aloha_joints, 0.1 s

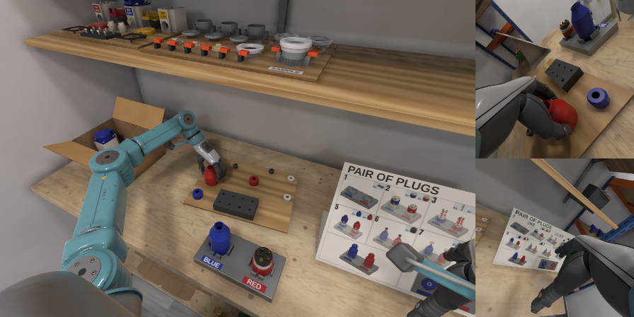R joints 116 21 -51 100 70 -113 66, 491 -75 342, 9 11 -99, 99 6 10, 96, tips 15 -12 123, 21 106 124, 4 106 125. L joints 103 79 -92 60 127 -85 -82, 460 549 57, 0 -1 -100, -48 88 -1, 51, tips 15 -13 124, 22 -79 125, 4 -79 125. Torso joints 245. Base. Camera 202 -31 668, 42 64 -65, 84 -55 0
[1.802, 1.383, -1.605, 1.052, 2.217, -1.484, -1.428, 0.53, 0.015, -0.013, 0.124, 0.022, -0.079, 0.125, 0.004, -0.079, 0.125, 2.024, 0.369, -0.896, 1.737, 1.227, -1.972, 1.156, 1.00, 0.015, -0.012, 0.123, 0.021, 0.106, 0.124, 0.004, 0.106, 0.125, 0.245, 0.000, 0.000, 0.000]

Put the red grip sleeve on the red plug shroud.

[1.862, 1.424, -1.562, 1.183, 2.168, -1.499, -1.284, 0.38, 0.016, -0.034, 0.121, 0.021, -0.066, 0.123, 0.004, -0.071, 0.123, 2.024, 0.370, -0.895, 1.738, 1.227, -1.972, 1.156, 1.00, 0.015, -0.012, 0.123, 0.021, 0.106, 0.124, 0.004, 0.106, 0.125, 0.246, 0.000, 0.000, 0.000]
